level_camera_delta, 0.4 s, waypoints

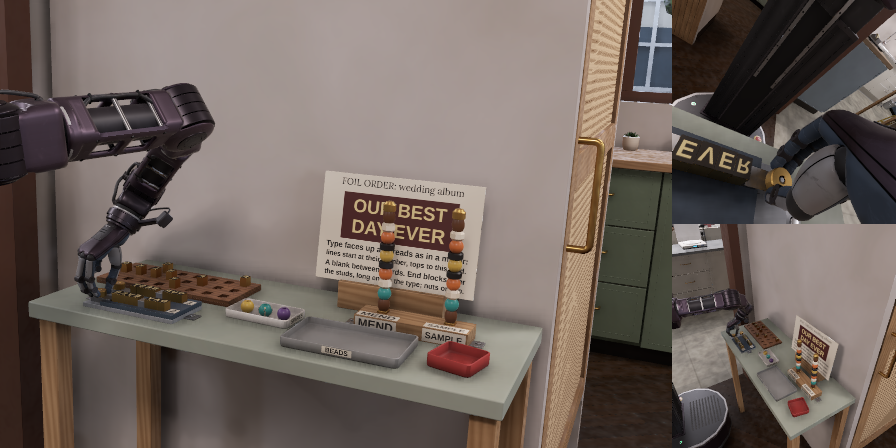R -400 432 1339, 0 100 -1, -70 -1 -72, 15, tips 10 25 104, 18 51 105, 5 55 106, -8 34 51, -17 33 47. Base. Camera 462, 1 21 98, 100 -5 0

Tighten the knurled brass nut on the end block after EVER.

R498499501501525500486t508535482i499485494m500480490r500500497l500501497 B500500500
